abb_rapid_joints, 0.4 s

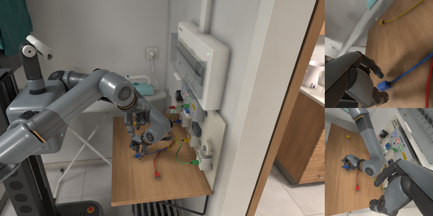R joints 147 112 -113 118 127 -79 -19, 452 -300 332, 3 -8 -100, 59 81 -5, 17, tips 17 23 124, 26 70 125, 6 44 75, -13 40 66. L joints 107 2 -121 44 -43 108 -24, 468 -72 25, -24 -5 -97, 38 -93 -5, 18, tips 16 -23 124, 26 -71 125, 6 -43 75, -13 -40 67. Torso joints 593. Base. Camera 420 -981 815, 15 85 -50, 99 -16 3
T_ROB_R: MoveAbsJ [147.0,111.6,-113.1,118.0,127.2,-78.6,-18.9], vmax, fine, tool0;
T_ROB_R: g_MoveTo 17.4;
T_ROB_R: Set_thumb [16.7,22.9,123.7];
T_ROB_R: Set_index [25.6,69.7,125.2];
T_ROB_R: Set_middle [5.6,43.9,75.0];
T_ROB_R: Set_ring [-13.1,40.3,66.4];
T_ROB_L: MoveAbsJ [106.8,1.7,-121.1,44.0,-43.3,107.9,-24.5], vmax, fine, tool0;
T_ROB_L: g_MoveTo 17.9;
T_ROB_L: Set_thumb [16.4,-22.6,123.8];
T_ROB_L: Set_index [25.7,-70.6,124.7];
T_ROB_L: Set_middle [5.6,-43.5,75.1];
T_ROB_L: Set_ring [-13.1,-40.2,66.7];
Set_torso [593.5];
Set_base [0.0,0.0,0.0];

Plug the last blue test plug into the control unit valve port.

T_ROB_R: g_MoveTo 17.6;
T_ROB_R: Set_thumb [16.7,22.7,123.7];
T_ROB_R: Set_index [25.2,69.8,125.2];
T_ROB_R: Set_middle [5.6,43.9,75.1];
T_ROB_R: Set_ring [-13.2,40.3,65.9];
T_ROB_L: MoveAbsJ [106.2,1.3,-121.4,43.5,-43.5,107.5,-24.6], vmax, fine, tool0;
T_ROB_L: g_MoveTo 18.0;
T_ROB_L: Set_thumb [15.9,-23.0,123.3];
T_ROB_L: Set_index [25.9,-71.1,124.7];
T_ROB_L: Set_middle [5.6,-43.5,74.6];
T_ROB_L: Set_ring [-13.3,-40.2,66.1];
Set_base [0.2,0.0,0.0];
